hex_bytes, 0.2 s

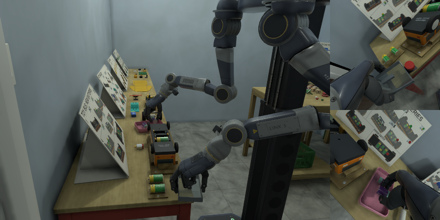R -51 479 1191, 0 100 0, -93 0 -36, 21, tips 15 29 124, 24 64 125, 6 65 125, -10 42 56, -22 42 51. L 91 484 619, 0 100 0, 100 0 -4, 68, tips 15 -6 124, 24 -89 125, 6 -89 126, -10 -43 56, -22 -42 51. Base. Camera 530, 1 34 94, 100 -2 0

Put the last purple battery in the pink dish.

7FF8008D8800800800EFD800800800800800800800800800800800800800800800800800800800800800736800800800800800800800800800800800800800800800800800800
